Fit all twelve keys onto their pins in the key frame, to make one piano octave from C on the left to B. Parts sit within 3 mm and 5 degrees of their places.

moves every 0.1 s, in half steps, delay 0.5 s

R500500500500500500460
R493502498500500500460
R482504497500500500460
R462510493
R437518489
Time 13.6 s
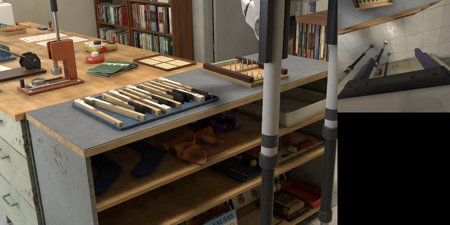C520 R637565697500600500580500560110e550527694

R409526484500500500460
R388530481500500500460
R377534478498500501460
R371534478498500501460e376522420
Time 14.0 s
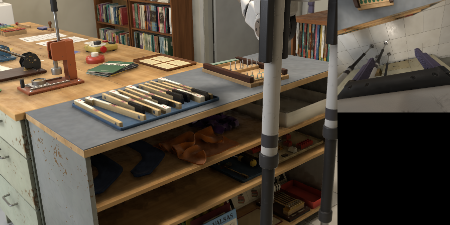C520 R632566696500600501580500560089e546528694

R370534476498500501460e376518401
R370534476500500500463e382508380
R371536478e393522376
R370536479e404514358
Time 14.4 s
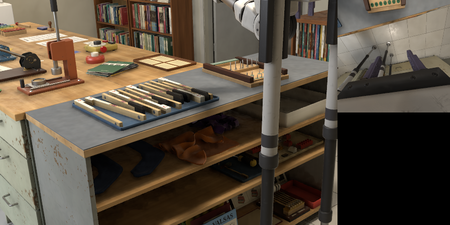C520 R613571693500600501580500560070e526534686

R370536476e420524355
R370534476e436518346
R371536478498502501500e449532351
R370536479e466524349
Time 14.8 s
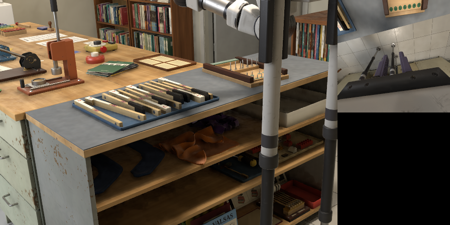C520 R587578688500600501580499560028e502538664

R370536479e480522353
R368534477e490534365
R371534478e502520373
R370536479e512514386
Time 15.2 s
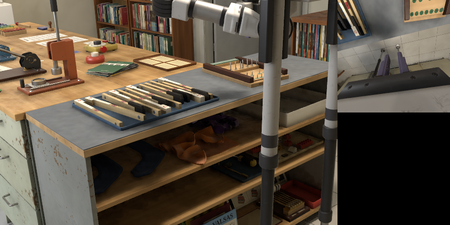C520 R560586684500600500580499560022e487543633

R370534479e515518402
R370534479
R370536479
R370538479501502502500
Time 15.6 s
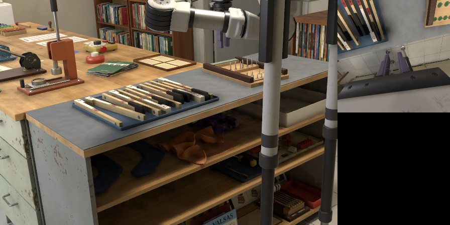C520 R534593679501600500581499559022e485549605

R370540479
R371544480
R377554481
R383564483
